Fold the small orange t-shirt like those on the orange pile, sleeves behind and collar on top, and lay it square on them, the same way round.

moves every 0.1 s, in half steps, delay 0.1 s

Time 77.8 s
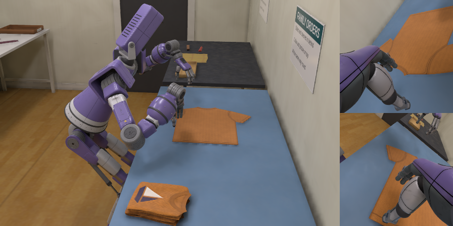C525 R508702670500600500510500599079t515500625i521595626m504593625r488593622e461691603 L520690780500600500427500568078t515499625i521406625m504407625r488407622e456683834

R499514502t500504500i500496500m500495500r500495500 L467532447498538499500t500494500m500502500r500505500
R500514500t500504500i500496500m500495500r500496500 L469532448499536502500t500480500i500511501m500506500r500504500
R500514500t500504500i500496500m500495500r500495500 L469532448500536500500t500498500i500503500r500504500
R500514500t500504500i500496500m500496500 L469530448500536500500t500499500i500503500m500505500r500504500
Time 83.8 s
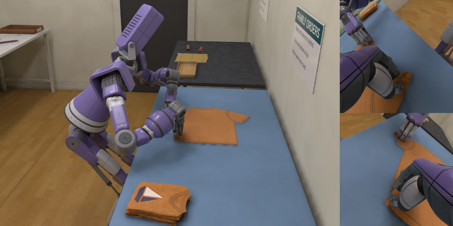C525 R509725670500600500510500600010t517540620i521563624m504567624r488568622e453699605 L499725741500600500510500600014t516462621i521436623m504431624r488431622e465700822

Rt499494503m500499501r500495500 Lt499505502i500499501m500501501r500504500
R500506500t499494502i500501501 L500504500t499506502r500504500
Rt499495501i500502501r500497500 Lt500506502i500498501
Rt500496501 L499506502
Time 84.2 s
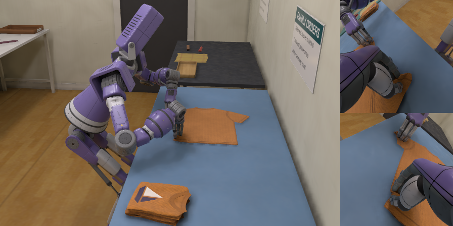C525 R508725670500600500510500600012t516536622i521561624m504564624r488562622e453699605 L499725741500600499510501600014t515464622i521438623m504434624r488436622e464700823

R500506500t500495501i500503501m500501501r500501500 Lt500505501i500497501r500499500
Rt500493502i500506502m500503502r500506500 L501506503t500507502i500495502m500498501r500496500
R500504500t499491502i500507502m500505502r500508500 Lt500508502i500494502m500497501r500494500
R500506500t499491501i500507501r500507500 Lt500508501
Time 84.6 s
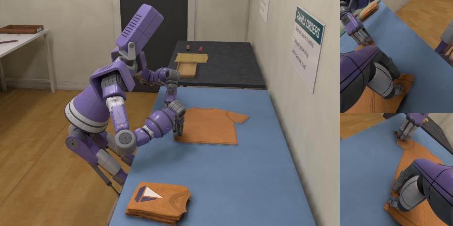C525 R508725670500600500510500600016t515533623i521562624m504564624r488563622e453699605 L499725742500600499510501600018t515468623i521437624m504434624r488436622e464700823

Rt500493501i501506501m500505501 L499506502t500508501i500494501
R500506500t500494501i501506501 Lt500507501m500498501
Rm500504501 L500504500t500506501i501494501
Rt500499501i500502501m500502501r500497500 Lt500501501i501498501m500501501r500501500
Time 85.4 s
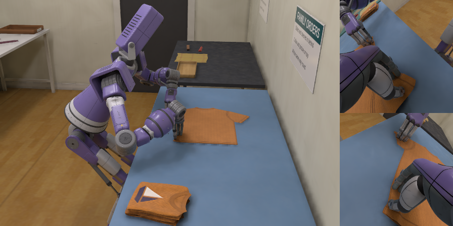C525 R508725670500600500510500600022t515530623i521565625m504568624r488564622e453699605 L499724742500600500510500600022t515470624i521434625m504433625r488436622e464699823

Rt502516494i499490497m500494499r500499500 L499504502t501489496i500507498m500504499r500502500
R499504502t501509497i500493498r500497500 Lt500495499i500503500
Rt500501500i500497500m500498500 Lt500499500i500502500m500502500r500502500
R500504500t499497501i500498500m500500501r500497500 L501504503t500502502i500500501m500501501r500502500
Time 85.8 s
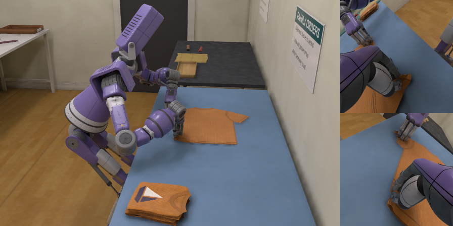C525 R508725671500600500510500600001t516544620i521559623m504561623r488562622e453699605 L499725742500600500510500600004t516457620i521441623m504437623r488438622e464699823

R500506500t499496502i500500501 Lt499504502r500503500
Rt499495502i500501501m500501501r500498500 Lt499505502i500499501
Rt499495502i500502501 L500506500r500502500
R501506498 Lt500503501
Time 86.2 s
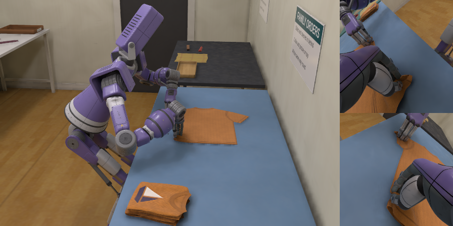C525 R508725671500600500510500600004t516540622i521558624m504561623r488559622e453699605 L499725742500600499510501600006t516460622i521441624m504437624r488441622e464699823

Rt500496501i500503501r500501500 L501506503t500504501i500498501m500500501r500499500
R500506500t500494502i500504502m500501502r500504500 Lt500506502i500497502m500501501r500496500
R502506501t500493502 Lt499506502i501496502m500501501
R501506503t500496502i501502502r500501500 L501506503t500503501i501498501r500499500
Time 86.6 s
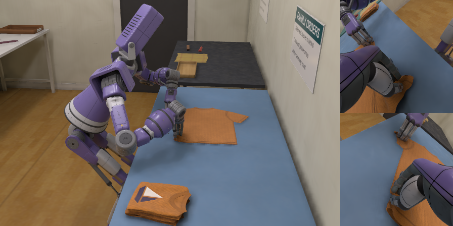C525 R508725671500600500510500600009t515536623i520558624m504561624r488560622e453699605 L499725742500600499510501600010t515465624i520441625m504438625r488439622e464699823

Rt500502500i501500500r500496500 L500506504t500497500i500501500r500504500
R499506502t501513496i500495498m500498499r500494500 Lt501488496i500506498m500503499r500506500
Rt502519493i499491496m500495498 L501504503t502481493i499510496m500505498
Lt502482493i499509497m500506498
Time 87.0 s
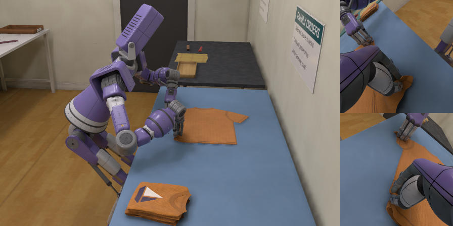C525 R509725672500600500510500600002t516541622i521557624m504559624r488557622e454699606 L498725742500600499510501600003t515460622i521444624m504439624r488443622e464699823

R500504500t502518492i499489496m500495499 L501504503t502481492i499511496m501506498
Ri500489496 Lt503481491i500512495
R502506501 Lt503482492i500512496r500501500
Rt502516494r500499500 Lt502485493i500511496
Rt502513495i499491497 L499506502t502487495i499509497r500501500
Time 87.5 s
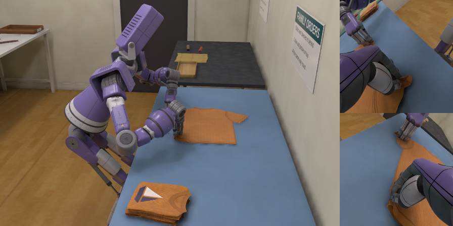C525 R509725672500600500510500600000t515542622i521556624m504557624r488555622e454699606 L499725742500600499510501600000t515457622i521444624m505441624r488444622e464699823

Rt502515494i499490497r500498500 Lt502485494i499511496r500501500
R500506500t502518492i499488496m500495499 Lt503481492i499513495m500506498
Rt503523489i499485494m501494498 L501504503t504477488i499516493m500508497r500501500
R499506502t505533481i499479490m501490496 Lt505468481i498521490m500511495r500501500
R501506503t505534480i499478490r500499500 L501506503t505467480i498522489m500511495
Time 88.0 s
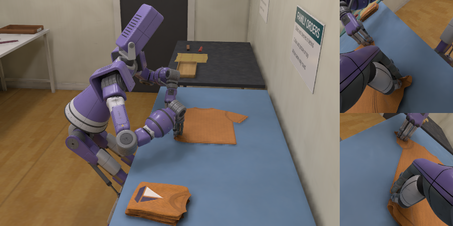C525 R509725672500600500510500600000t515542622i520556624m504556624r488553622e454699606 L499725743500600499510501600000t515457622i521444625m505441624r488446622e464699824

Rt506535479m500490495 Lr500501500
R500506500i498477489
Rm500489495r500499500 Li497522489m501511495r500501500
Rt504535479i497477489r500498500
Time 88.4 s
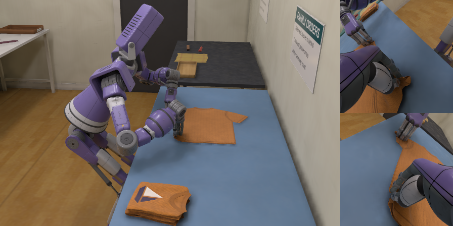C525 R509725672500600500510500600000t517543622i522556625m504553623r488553622e454700606 L498725743500600499510501600000t513453621i522444624m504442624r488447622e464699824

hold
Ri497476489
Lm500511495
Ri498476488
Rt505536478i498476488m501492497
L502504501t507470482r500501500
R501504498i499475488r500499500 L502500501503500499500i498523489
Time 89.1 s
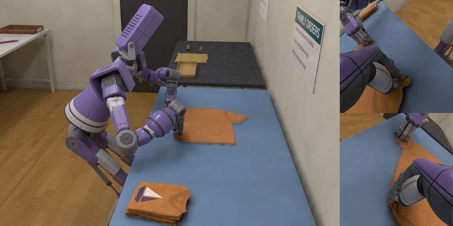C525 R509725672500600500510500600000t516543623i521556625m503552623r488551622e454700606 L498725743500600499510501600000t513453621i522444624m504443624r488447622e464699824

R501502498499500502500 L502496501504500502500
R503498499498500504500 L504488500503500504500m501512495
R503494499500500504500 L504480500500500504500t508470481
R504490500500500504500 L506474501500500504500i499524489r500501500
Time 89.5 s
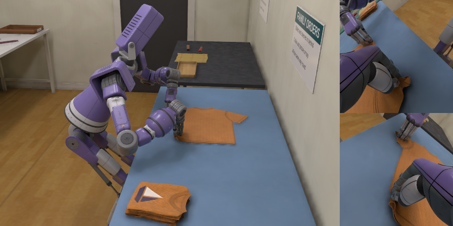C525 R509724672498600500510500600000t516543623i520556625m503551623r488550622e455700606 L499723743499600501510499600000t512453621i520444625m504443624r488448622e466699823

R504486500499500506500 L509470500501500507500t508469481
R507484499500500509500 L514466498502500510500i499524488
R510482498502500510500 L520462496502500510500i498524488m501512494
R512484499502500510500 L524462496500500509500
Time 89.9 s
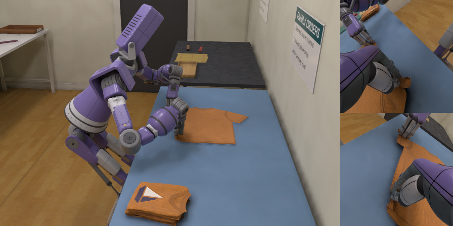C525 R510722672494600500510501600000t516543623i520556625m503551623r488550622e458699607 L500717743494600502510499599000t513453621i521445625m504444625r488449622e471698821

R514484498500500509500 L530462496500500509500
R516484499500500509500 L535464496500500509500r500501500
R519484498499500511500 L539466496502500510500
R519484498502500510500 L542472495502500510500
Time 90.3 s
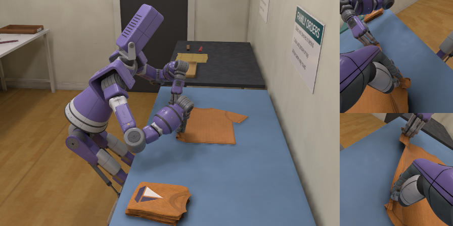C525 R512718672487599501509500600000t516543623i520556626m503551623r488550622e464698609 L506709742487599502510499599000t513453621i522445625m504444625r488449622e481696817

R519486498500500509500 L543476493500500509500
R519490498500500509500 L540480494500500509500
R518492499501500507500 L537484495501500507500e533482482
R516494499502500505500 L535488496502500505500e527478490
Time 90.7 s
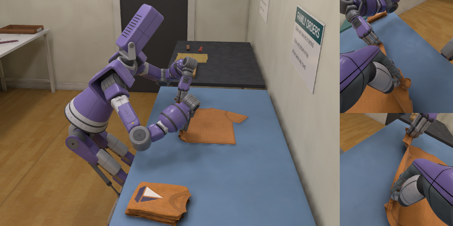C525 R516715671480598501509501600000t516543623i520556626m503551623r488550622e469697611 L515704741480598503511499599000t513453621i522445625m504444625r488450622e490695811

R512496499500500504500 L529492496500498504500e520480494
R507498499 L519496498e513488495
R505498498499500502500 L513496500499500502500
L507498499
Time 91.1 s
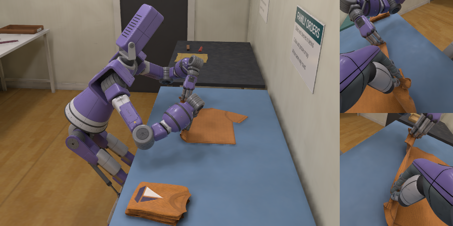C525 R518714671476597502509501600000t516543623i520556626m503551623r488550622e472696613 L521702740476597503510499599000t513453621i522445625m504444625r488450622e494691809

hold
hold
hold
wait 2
R504494502501502503500 L503494499
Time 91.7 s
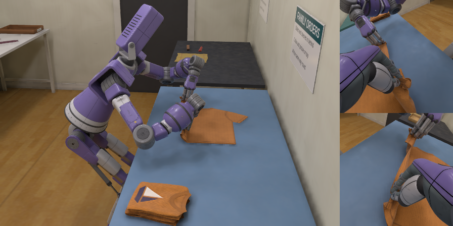C525 R519714671476597502509501600000t516543623i520556626m503551623r488550622e473696613 L522701740476597503510499599000t513453621i522445625m504444625r488450622e495691808

R506490501503502504500 L505488498501498503500
R509492500502502505500 L512490497499498506500
R512496499502500505500 L521494497499500506500e518482491
R513496500501500507500 L530496496501502507500e521474492
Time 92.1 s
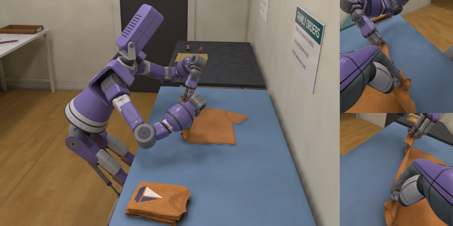C525 R520712671473596503511500599000t516543623i520556626m503551623r488550622e474696614 L523700739473596503510500600000t513453621i522445625m504444625r488450622e497690807

R516496499500500509500e520484505 L537496497502500510500e525478485
R519498498501500512500e522480504 L542500495501500512500e528486473
R521500497501500512500e523482506 L545504492501500512500e528482473
R523502498500500513500e524484509 L549508494501500512500e530476474
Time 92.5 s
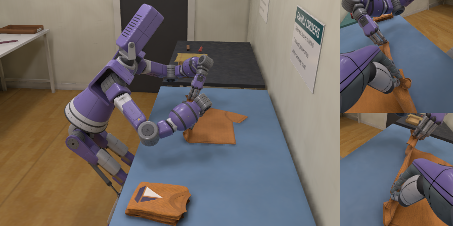C525 R523712671466594504510500599000t516543623i520556626m503551623r488550622e478693615 L531699738466594504510500599000t513453621i522446625m504444625r488450622e502686804

R523504498500500513500e525484512 L549510494501500512500e530478470
R523506498502500514500e525484514 L549514494502500514500e530478463
R523508498502500514500e524484515 L550520492502500514500e529476461
R521510499502500514500e524486515 L545526494502498514500t508468480e526482459
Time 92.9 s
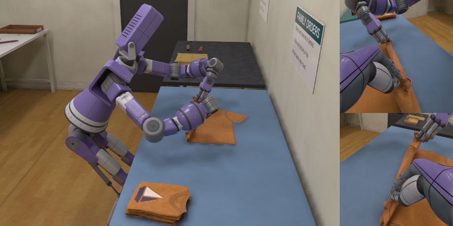C525 R527712670458590504510500599000t516543623i520556626m503551623r488550622e483690618 L540701737458590505510500599000t513453621i522446625m504444625r488450622e508681797

R519510498500500513500e523488517 L542530495500498513500
R516512499500500513500e521490516 L536532495501500512500
R516514499500500513500e521490516 L531534495503500512500
R512516497500500513500e518494517 L526536497503500512500
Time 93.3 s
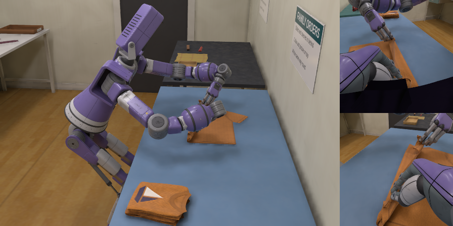C525 R531715670447585505510500599000t515544623i520556626m503551623r488550622e488687621 L549708736447585505510500600000t513453621i522446625m504444625r488450622e513678787

R509516500501500512500e516496518 L521534499501500512500
R506514501502500510500m502492496e513496515 L513532500502500510500
R504512500500500509500e512494512 L509530500502500510500
R503512499500500509500e509494509 L507526499500500509500
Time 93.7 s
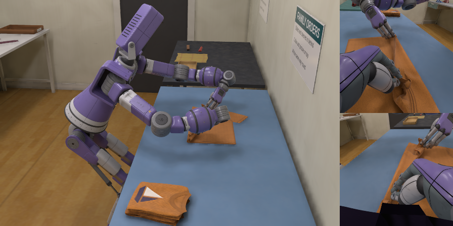C525 R533718670440580506510500599000t516544623i520556626m504552624r488550622e492686625 L553715736440580506510500600000t513453621i522446625m504444625r488450622e517676776

R503510499501500507500e508494506 L504520500502500505500
R502508501500500504500 L502516501503500504500
R500504500 L500510500
hold
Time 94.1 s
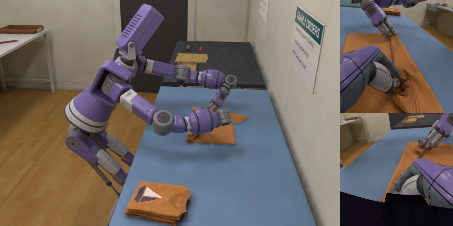C525 R533719670436577506510500599000t516544623i520556626m505552624r488550622e494685627 L553719736436577507510499600000t513453621i522446625m504444625r488450622e519674768

hold
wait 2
R500498500501500503500 L497498501499500502500
R498498499 L497494501
R496496500 L496488500499500502500
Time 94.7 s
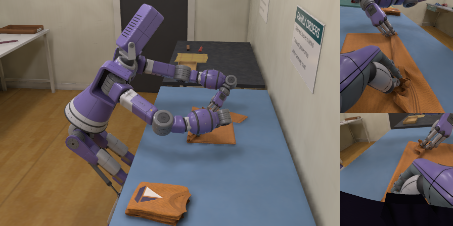C525 R533720670436576507510500599000t516544623i520556626m505552624r488550622e494685627 L553719736436577507510499600000t513453621i522446625m504444625r488450622e519674768

R494494499501500503500 L491484500498500504500
R491494500500500504500 L487484500500500504500
R489494499500500504500 L484484501500500504500
R489496499500498504500 L481488502500500504500
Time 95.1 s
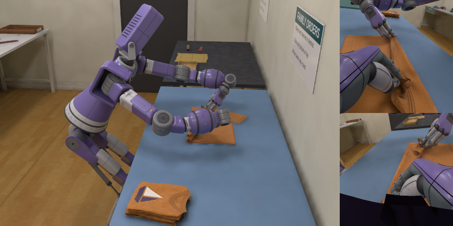C525 R532719670435575507510500599000t516544623i520556626m505552624r488550622e493685626 L552716736435575506510500599000t513453621i522446625m504444625r488450622e518676772

R488498501 L480492504500500504500
R488502501500500504500 L479496501500500504500
R489502499 L478498501500500504500e491510529
R489502499501500503500 L479498501e490506531
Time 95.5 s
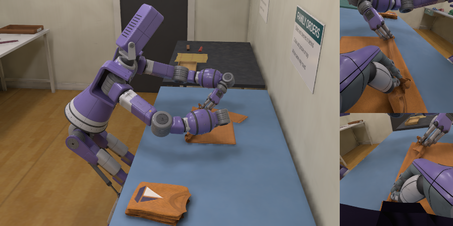C525 R529718670432573507510500600000t516544623i520556626m505552624r488550622e492686625 L547714736432573507510500599000t513453621i522446625m504444625r488450622e516679778

R491502500501500503500 L480498504500500504500e490506526
R493504501501500503500 L484500501e492506518
R496502500501500503500 L491502500
hold
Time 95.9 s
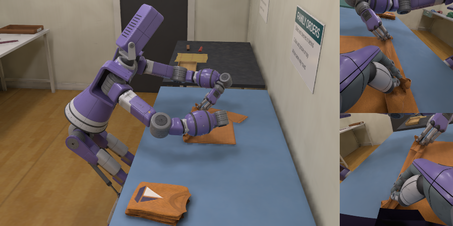C525 R527719670431572507510500600000t516544623i520556626m505552624r488550622e491687624 L543713737431572507510500599000t513453621i522446625m504444625r488450622e514680783

hold
hold
hold
L496496500
R497498501499500497500 L493490501
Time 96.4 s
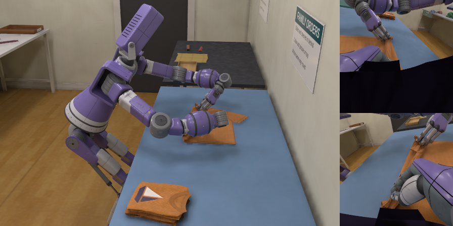C525 R527719670430571507510500600000t516544623i520556626m505552624r488550622e491687624 L543713737431572507510500599000t513453621i522446625m504444625r488450622e514681783

R493494501 L486484502499500497500e494490528
R491490500499500497500 L481480502e490490535
R489488499500500496500 L474476503500498496500e485496542
R488490501500500496500 L470476504500498496500e483502541
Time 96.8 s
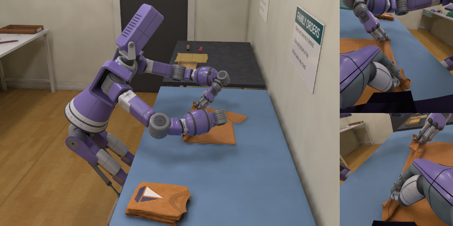C525 R526717670432573507510500600000t516544623i520556626m505552624r488550622e489687623 L539710737432573507510500599000t513453621i522446625m504444625r488450622e512679788

R486490502500500496500 L465476504498500495500
R484492501499500493500 L463482505498500495500
R482492501499500493500 L461488504498498495500
R482496501499500493500 L458494505500498496500
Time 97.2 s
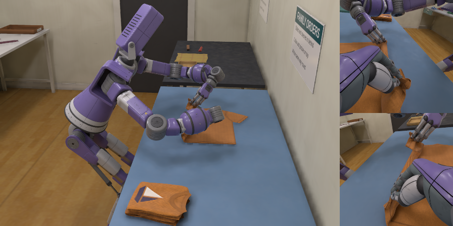C525 R523715670435576506510500600000t516544623i520556626m505552624r488550622e487687619 L532706738435576506510500600000t513453621i522446625m504444625r488450622e508680797

R481498502500500496500 L456500504500500496500
R481500502500500496500 L458502505498500495500
R484500501500500496500 L460506506498500495500
R484500501500500496500 L463510505500500496500
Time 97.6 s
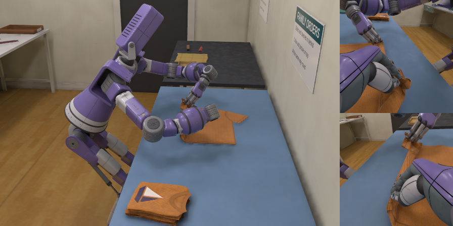C525 R519715671439579506510500600000t516544623i520556626m505552624r488550622e483688616 L523706739439579505509501600000t513453621i522446625m504444625r488450622e503682805

R486500502500500496500 L468512503500500496500
R488500501500500496500 L472510503
R491500500 L479508501
R494500499 L488506501500500500500e492496512
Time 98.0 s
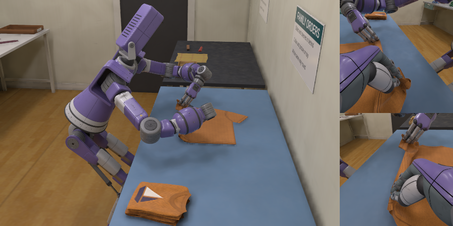C525 R516715671441581506510500600000t516544623i520556626m505552624r488550622e480688613 L516708739441581505510500600000t513453621i522446625m504444625r488450622e498683810

L495504502
hold
hold
hold
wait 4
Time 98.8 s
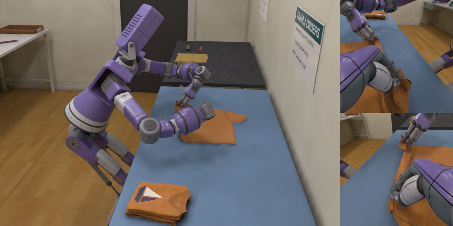C525 R516715671441581506510500600000t516544623i520556626m505552624r488550622e479688613 L515709739441581505509500600000t513453621i522446625m504444625r488450622e497682812

R502500501 L503500499
R504500500 L508500497
R505502498 L516500499499500502500
R507504499501500503500 L523502498501500503500
R512504499500500504500 L529502496501500503500
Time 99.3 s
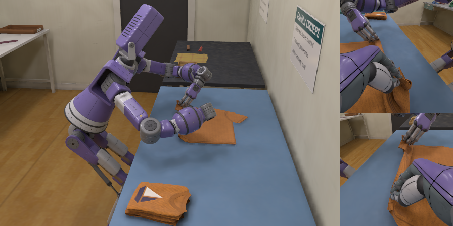C525 R517715671441581506510500599000t516544623i520556626m505552624r488550622e480688613 L517709739440580505509501600000t513453621i522446625m504444625r488450622e498683810

R513504500500500504500 L533504495500500504500
R516504499500500504500 L539504496500500504500
R516506499501500507500 L542506495502500505500
R516506499501500507500 L545506494502500505500
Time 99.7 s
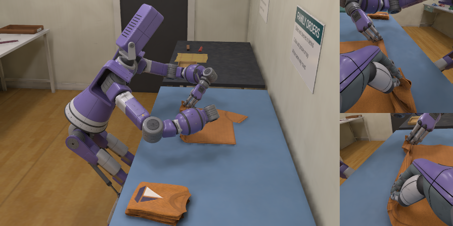C525 R520716671438578506510500599000t516544623i520556626m505552624r488550622e482688616 L525709738438578506509500600000t513453621i522446625m504444625r488450622e502683805

R516508499499498506500 L545510494501500507500
R519506498500498504500 L544512496501500507500
R518506499501500507500 L544516496501500507500
R516506499 L542518495500500504500
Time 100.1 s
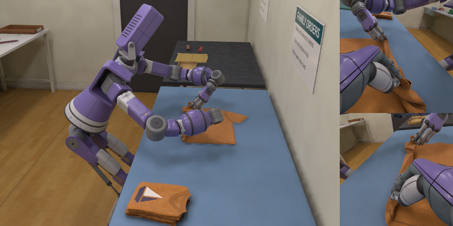C525 R523717670434575506509500600000t516544623i520556626m505552624r488550622e486688619 L534712737433574506509500600000t513453621i522446625m504444625r488450622e508682796

R516508499500500504500 L537520495500502504500
R516508499499500506500 L535520496502502505500
R513506500499500506500 L532520497502500505500
R512506499500500504500e514488509 L526518497
